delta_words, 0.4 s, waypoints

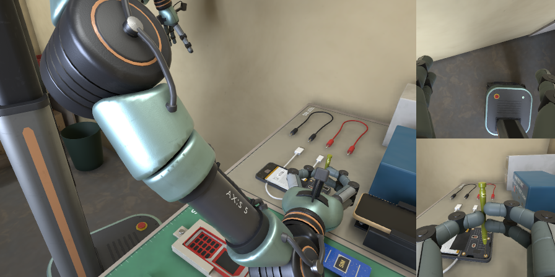R 223 319 412, 53 2 85, 85 -2 -53, 0, tips 0 -10 130, 12 6 131, -12 6 131. L -106 238 1104, 31 93 21, 55 0 -84, 126, tips 0 75 145, 12 -74 147, -12 -74 147. Base. Camera 398, 0 51 86, 100 0 0

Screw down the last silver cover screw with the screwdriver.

R left 1 down 3 near 3 cw 18t500517489i500483487m500482484 L right 0 B500500500
